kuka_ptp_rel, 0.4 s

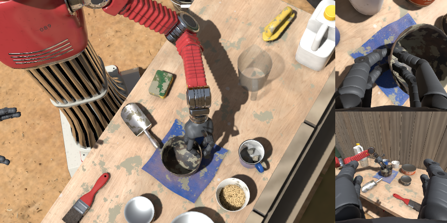R joints 24 35 -4 131 94 -60 67, 430 -93 380, 32 94 -7, 95 -32 1, 126, tips 18 -74 147, 18 74 147, -18 74 147, -18 -74 147. L joints 12 43 5 103 -129 84 -78, 525 442 70, 48 -15 -87, 6 -98 20, 0, tips 18 8 146, 18 -8 147, -18 -9 147, -18 8 147. Torso joints 528. Camera 952 408 1645, -35 -2 -94, 21 97 -11

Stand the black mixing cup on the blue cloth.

L: PTP_REL {A1 -0.02, A2 0.03, A3 0.03, A4 -0.04, A5 0.04, A6 -0.04, A7 -0.05}
L: GRIP(6.2)
L: SET_thumb({thumb_x 0.0, thumb_y 5.6, thumb_z 0.0})
L: SET_index({index_x 0.0, index_y -6.2, index_z -0.3})
L: SET_middle({middle_x 0.0, middle_y -5.7, middle_z -0.3})
L: SET_ring({ring_x 0.0, ring_y 6.2, ring_z -0.2})
